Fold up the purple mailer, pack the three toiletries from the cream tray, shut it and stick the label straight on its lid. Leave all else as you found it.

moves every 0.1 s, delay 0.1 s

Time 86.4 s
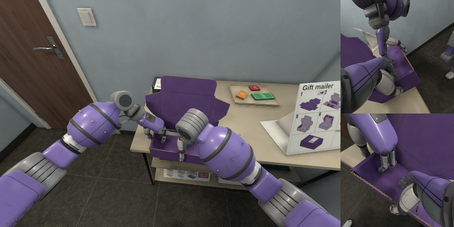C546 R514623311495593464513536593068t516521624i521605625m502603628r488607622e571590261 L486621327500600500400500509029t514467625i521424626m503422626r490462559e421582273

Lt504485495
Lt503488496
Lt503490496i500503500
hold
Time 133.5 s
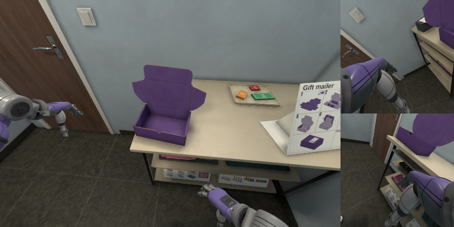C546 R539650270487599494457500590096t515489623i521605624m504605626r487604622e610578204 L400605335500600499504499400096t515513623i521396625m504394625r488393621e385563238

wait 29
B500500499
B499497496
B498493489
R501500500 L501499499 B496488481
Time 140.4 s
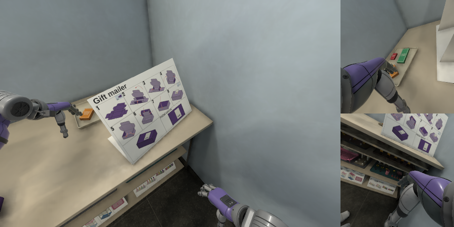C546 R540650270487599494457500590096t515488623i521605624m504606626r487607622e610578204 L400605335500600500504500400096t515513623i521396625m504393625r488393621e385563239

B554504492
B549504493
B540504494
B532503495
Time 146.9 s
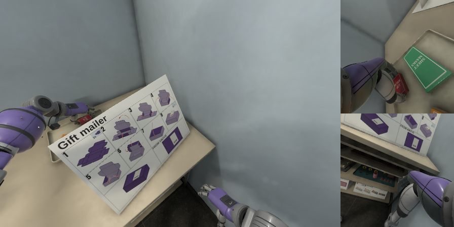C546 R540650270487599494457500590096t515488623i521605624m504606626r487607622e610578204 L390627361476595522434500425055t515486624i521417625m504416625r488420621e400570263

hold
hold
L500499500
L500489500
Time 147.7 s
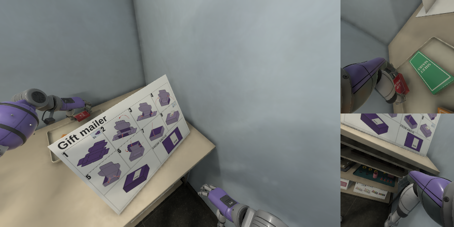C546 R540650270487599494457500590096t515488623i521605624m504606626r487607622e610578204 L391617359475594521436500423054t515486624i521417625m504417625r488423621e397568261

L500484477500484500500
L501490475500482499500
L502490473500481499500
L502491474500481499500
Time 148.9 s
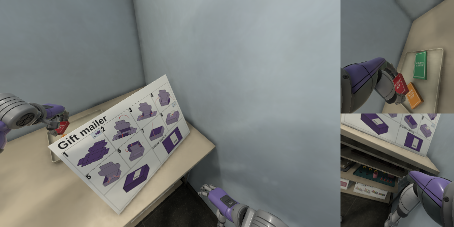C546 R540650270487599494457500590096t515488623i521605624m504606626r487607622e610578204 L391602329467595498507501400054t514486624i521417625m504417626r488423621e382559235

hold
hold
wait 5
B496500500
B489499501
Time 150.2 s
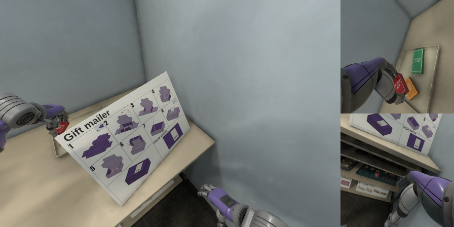C546 R539650270487599494457500590096t515488623i521605624m504606626r487607622e610577203 L391602328468595498507500400054t514486624i521417625m504417626r488423621e382559234

B447497505
B442497505
B436497506
B434496506
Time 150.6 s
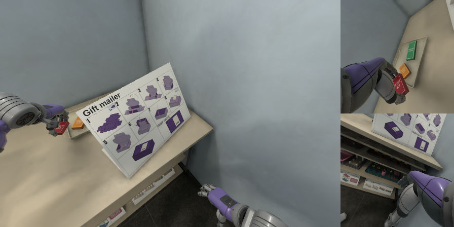C546 R539650270487599494457500590096t515488623i521605624m504606626r487607622e610577203 L391602328468595498507500400054t514486624i521417625m504417626r488423621e382559234

B432496507
Lt502477496 B431496507
B430496506
B432496506
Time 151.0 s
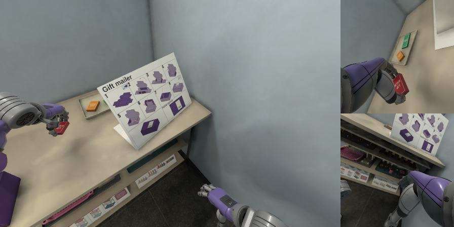C546 R540650270487599494457500590096t515488623i521605624m504606626r487607622e610577200 L391602328468595498507500400054t515486624i521417625m504417626r488423621e382559230

B435497506
B440497506
B445497505
B450497505
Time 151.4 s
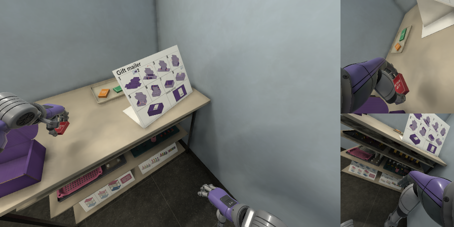C546 R540650270487599494457500590096t515488623i521605624m504606626r487607622e610578201 L391602329468595498507500400054t515486624i521417625m504417626r488423621e383559232

B458498504
B466498503
B475499502
B483499502
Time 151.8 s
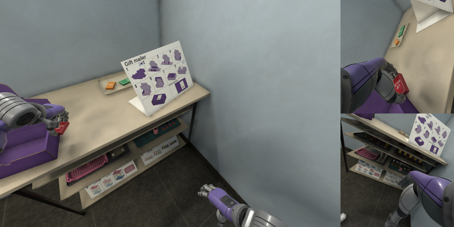C546 R540650270487599494457500590096t515488623i521605624m504606626r487607622e610578205 L391602329468595498507500400054t515486624i521417625m504417626r488423621e383559235

hold
hold
hold
hold
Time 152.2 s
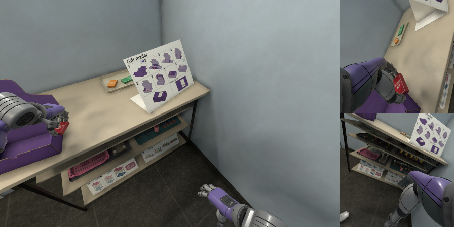C546 R540650270487599494457500590096t515488623i521605624m504606626r487607622e610578204 L391602329468595498507500400054t515486624i521417625m504417626r488423621e383559235

hold
hold
hold
hold
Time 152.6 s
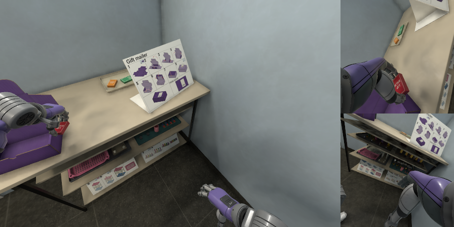C546 R540650270487599494457500590096t515488623i521605624m504606626r487607622e610578204 L391602329468595498507500400054t515486624i521417625m504417626r488423621e383559235

hold
hold
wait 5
L485500498500493500500
L470500496500486500500
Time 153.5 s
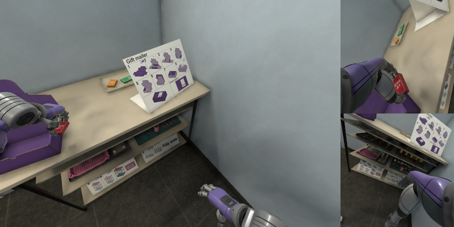C546 R540650270487599494457500590096t515488623i521605624m504606626r487607622e610578204 L391602329468595498507500400054t515486624i521417625m504417626r488423621e383559235

L465501495500483500500
L465501494500482500500
L465500494500483500500
L465502496500484501500
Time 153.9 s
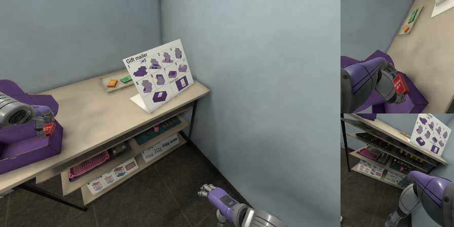C546 R540650270487599494457500590096t515488623i521605624m504606626r487607622e610578204 L377602326469595490530500405054t515486624i521417625m504417626r488423621e383559234

L467513499500490501500
L470526502
L481534503
L494537504
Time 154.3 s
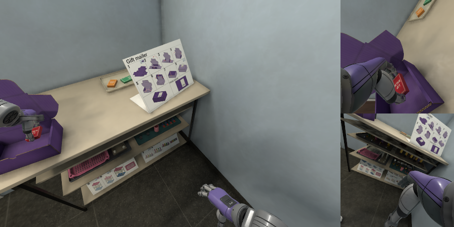C546 R540650270487599494457500590096t515488623i521605624m504606626r487607622e610578204 L363608325471595485544500410054t515486624i521417625m504417626r488423621e384561235

L499535504
L500530502
L500523501
L500517500
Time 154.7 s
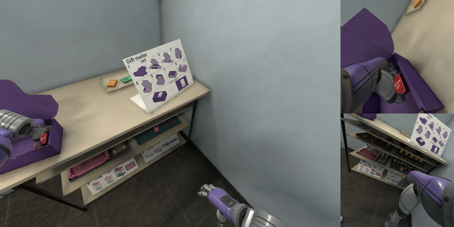C546 R540650270487599494457500590096t515488623i521605624m504606626r487607622e610578204 L361623326471595485544500410054t515486624i521417625m504417626r488423621e388568237

L500509500
hold
hold
hold
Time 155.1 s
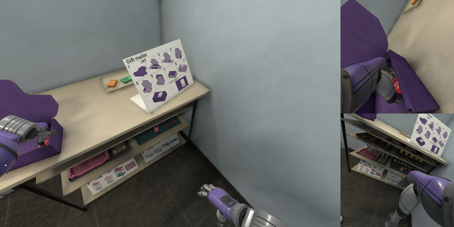C546 R540650270487599494457500590096t515488623i521605624m504606626r487607622e610578204 L361627327470595486544500410056t515487624i521416626m504416626r488423621e389570237

hold
Lt501488499i500508500m500504500
Lt501500500i500501500m500501500
Lt500501500i500499500m500499500r500499500
Lt500501500i500498500m500498500r500498500
Lt500501500i500498500m500498500r500497500
Lt500502500i500497500m500497500r500496500
Lt500504500i500496500m500497500r500496500
Lt500503500m500498500
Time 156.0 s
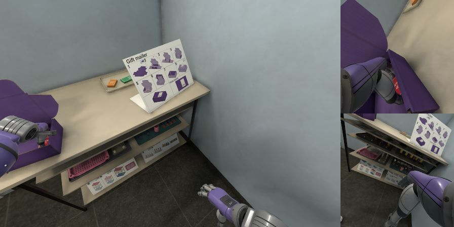C546 R540650270487599494457500590096t515488623i521605624m504606626r487607622e610578204 L361627327471595486544500410060t515489624i521414626m504414626r488420621e389570237

Lm500501500
Lm500501500
L500499500
Lt500502500i500502500r500495500
L500493500t500501500
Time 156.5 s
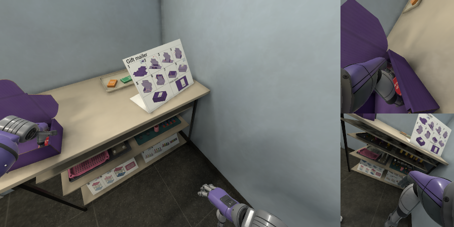C546 R540650270487599494457500590096t515488623i521605624m504606626r487607622e610578204 L361627327471595486544500410065t515492624i521411626m504413626r488417621e389570237

L500484500
L500471500
L501456498
L509451496500501497500
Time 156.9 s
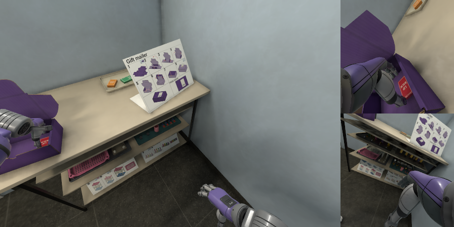C546 R540650270487599494457500590096t515488623i521605624m504606626r487607622e610578204 L361618326470595486544501410065t515493624i521413626m504413626r488413621e387567236

L523457495502504493500
L535471499503506490500e494489493
L545487507503506489500
L550498512503506489500
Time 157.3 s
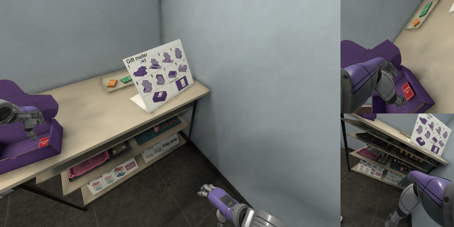C546 R540650270487599494457500590096t515488623i521605624m504606626r487607622e610578204 L373602326480598491538500407065t515493624i521413626m504413626r488413621e383560233

L553502515504506489500
L553503515504506489500
L552503515504506490500
L541502512503505492500
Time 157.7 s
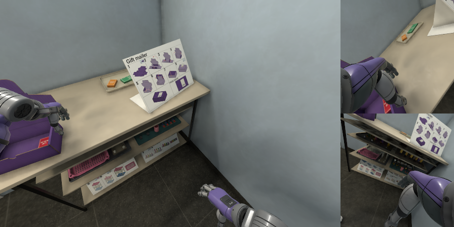C546 R540650270487599494457500590096t515488623i521605624m504606626r487607622e610578204 L399603333496600499528500404065t515493624i521413626m504413626r488413621e387566239

L520501506
hold
hold
hold
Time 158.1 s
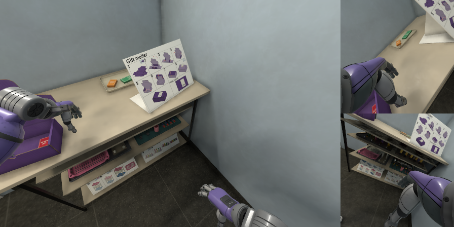C546 R540650270487599494457500590096t515488623i521605624m504606626r487607622e610578204 L404603335500600500526500404065t515493624i521413626m504413626r488413621e388568241

L500500500
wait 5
B502500500
B508500500
B517501499
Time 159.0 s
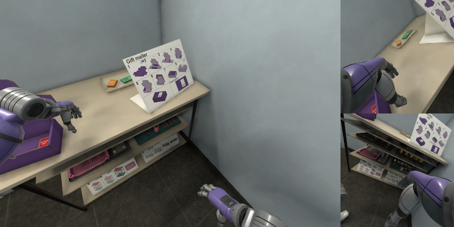C546 R540650270487599494457500590096t515488623i521605624m504606626r487607622e610578204 L404603335500600500526500404065t515493624i521413626m504413626r488413621e388568241

B527502498
B536502497
B544503497
B551503497
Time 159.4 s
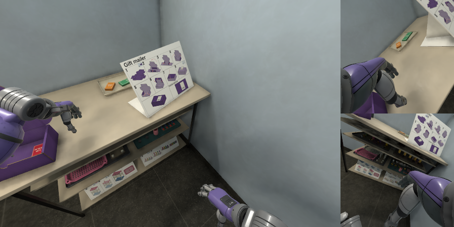C546 R540650270487599494457500590096t515488623i521605624m504606626r487607622e610578204 L404603335500600500526500404065t515493624i521413626m504413626r488413621e389568241

B556503497
B561503496
B566504495
B569504495
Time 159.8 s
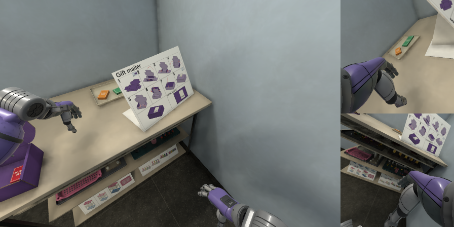C546 R540650270487599494457500590096t515488623i521605624m504606626r487607622e610578204 L404603335500600500526500404065t515493624i521413626m504413626r488413621e388568241

B569504496
B568504496
B567504496
B563503496
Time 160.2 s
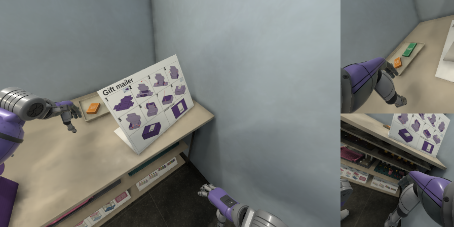C546 R540650270487599494457500590096t515488623i521605624m504606626r487607622e610578204 L404603335500600500526500404065t515493624i521413626m504413626r488413621e388568240

B559503496
B555503496
B548503497
B541502497
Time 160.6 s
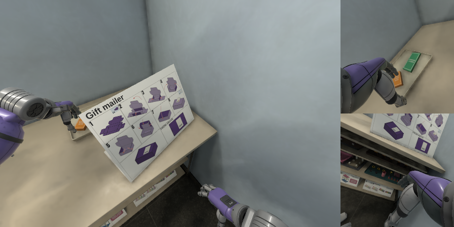C546 R539650270487599494457500590096t515488623i521605624m504606626r487607622e610577203 L404603335500600500526500404065t515493624i521413626m504413626r488413621e388568240

B531502498
B523501499
B513501499
hold
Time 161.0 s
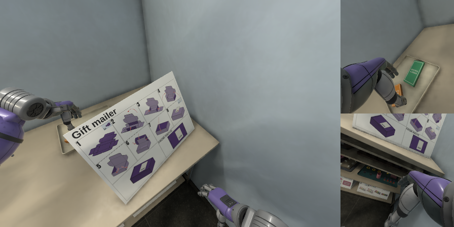C546 R540650270487599494457500590096t515488623i521605624m504606626r487607622e610577204 L404603335500600500526500404065t515493624i521413626m504413626r488413621e388568240

hold
hold
hold
hold
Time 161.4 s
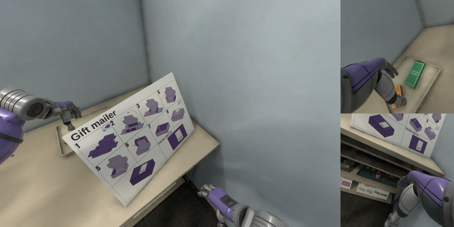C546 R540650270487599494457500590096t515488623i521605624m504606626r487607622e610578204 L404603335500600500526500404065t515493624i521413626m504413626r488413621e388568241

hold
hold
hold
hold
L502508508501493499500t500504500i500497500m500497500r500497500
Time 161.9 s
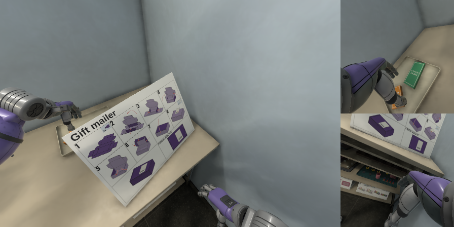C546 R540650270487599494457500590096t515488623i521605624m504606626r487607622e610578204 L404603335500600500526500404065t515493624i521413626m504413626r488413621e388568240

L504515516501487497500
L506517519502485497500r500497500
L506517519502484497500
L506518518502484497500
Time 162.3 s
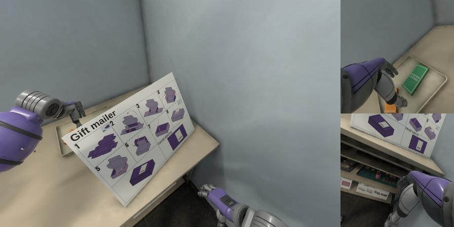C546 R540650270487599494457500590096t515488623i521605624m504606626r487607622e610578204 L406610343504600503547500412072t515497624i521410626m503410626r488409621e396576248

L506518518502484497500
L506517518502484497500
L506516517502485497500
L504510511502491499500
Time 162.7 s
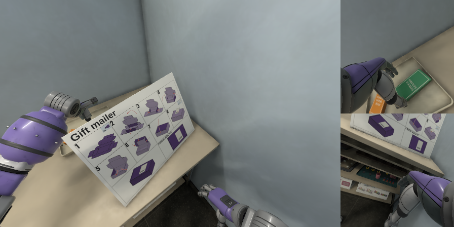C546 R540650270487599494457500590096t515488623i521605624m504606626r487607622e610578204 L408617350508600506564500423072t515497624i521410626m503410626r488409621e404581254

hold
hold
hold
hold
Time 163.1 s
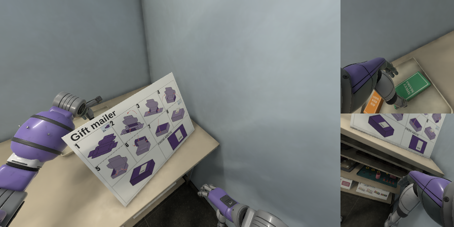C546 R540650270487599494457500590096t515488623i521605624m504606626r487607622e610578204 L409618352508599508568500427072t515497624i521410626m503410626r488409621e407583256

hold
hold
L501500501
hold
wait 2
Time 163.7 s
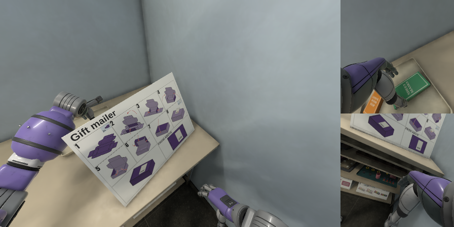C546 R540650270487599494457500590096t515488623i521605624m504606626r487607622e610578204 L409618352508599508568501427072t515497624i521410626m503410626r488409621e407583256

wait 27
L499510498
L499520497
L500522498
L500518499
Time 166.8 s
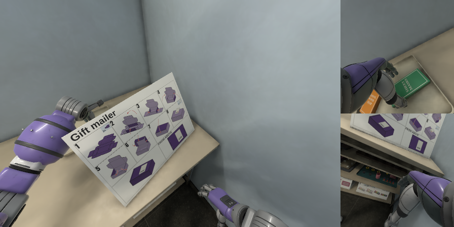C546 R540650270487599494457500590096t515488623i521605624m504606626r487607622e610578204 L409624351508599508568500427072t515497624i521410626m503410626r488409621e408584255

L500509500
hold
L500500500
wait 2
Lm501500500r500501500
Lt500494500i500505500m501506500r500507500
Lt500489500i500511500m500512500r500512500
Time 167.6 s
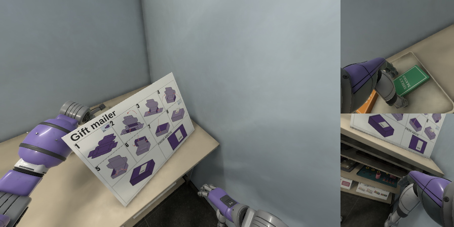C546 R540650270487599494457500590096t515488623i521605624m504606626r487607622e610578204 L409627351508599508568501427072t515497624i521410626m504410626r488409621e409586254

Lt500489500i500511500m500511500r500511500
Lt500498500i501500500m500501500r500504500
Lt501491499i500503499m500502499r500503500
Lt501481498i500508499m500504499
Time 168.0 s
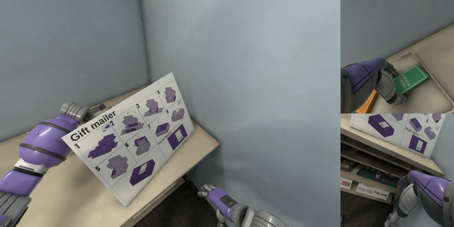C546 R540650270487599494457500590096t515488623i521605624m504606626r487607622e610578204 L409627351508599508568501427055t515489625i521418626m504419626r488421621e409586254

Lt502477496i500512498m500507498
Li500511499r500504500
Lt501477495i500515498m500509498
Lt500477496
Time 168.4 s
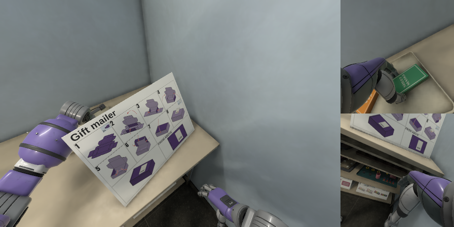C546 R540650270487599494457500590096t515488623i521605624m504606626r487607622e610578204 L409627351508599508568501427051t516485624i521419625m504420625r488421622e409585254

hold
Lt500478496i500514499r500504499
Lt500479496i500512499m500507499
L500499500t499480497
L500492500t499481497i500511499r500503500
L500482500t499482497i500510499m501506499
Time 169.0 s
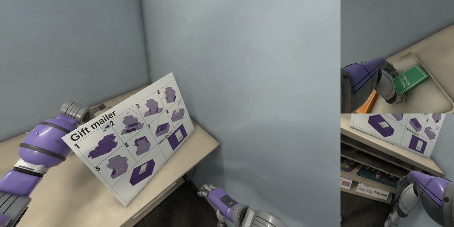C546 R540650270487599494457500590096t515488623i521605624m504606626r487607622e610577204 L409627351508599508568500427051t516486624i521420625m504421625r487422621e409585254

L498470499500502500500
L496460497500505500500t499482497
L491461494499509500500i499509499
L486468490499515500500e473479489
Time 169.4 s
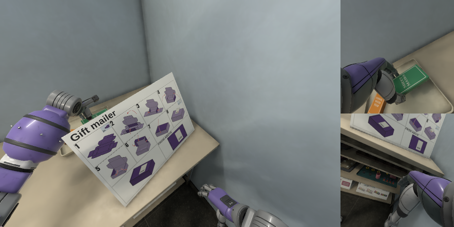C546 R540650270487599494457500590096t515488623i521605624m504606626r487607622e610578204 L408613350508599508564501423051t515486624i521420625m504421625r487422622e405582255

L485478485500518500500
L490486481500519499500
L493490480500519499500
L494491480500519500500
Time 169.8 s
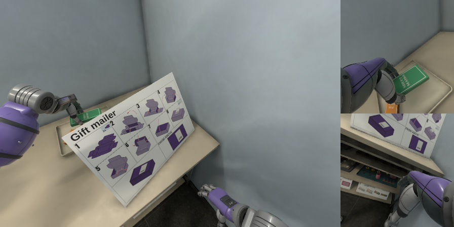C546 R540650270487599494457500590096t515488623i521605624m504606626r487607622e610577204 L403604343509599505542500409051t515486624i521420625m504421625r487422622e395574248

L495493485500514500500
L498496493
hold
L500501500
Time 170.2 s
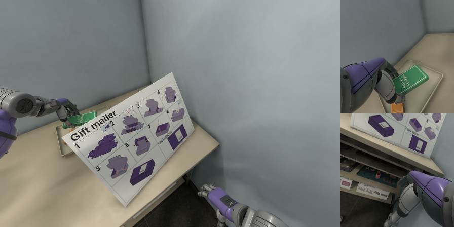C546 R540650270487599494457500590096t515488623i521605624m504606626r487607622e610577204 L402602338510599504526501404051t515486624i521420625m504421625r487422622e389569240

hold
hold
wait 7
B498500500
B492500500
